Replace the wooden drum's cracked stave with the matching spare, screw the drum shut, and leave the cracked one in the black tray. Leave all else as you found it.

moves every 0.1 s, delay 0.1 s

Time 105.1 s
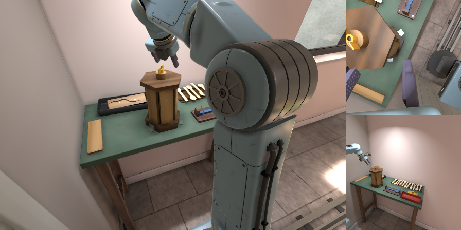C538 R504551384529587541581501442072e526523292 E479538

hold
hold
hold
hold
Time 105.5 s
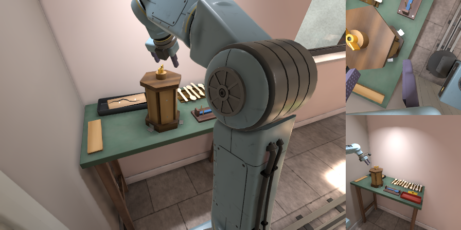C538 R504551384529587541581501442072e526523292 E479538

hold
hold
hold
hold
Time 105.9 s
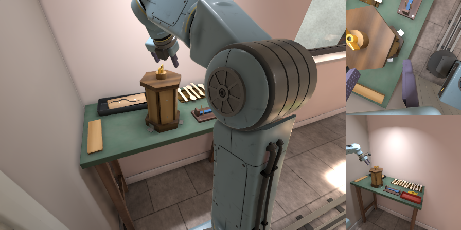C538 R504551384529587541581501442072e526523292 E479538

done
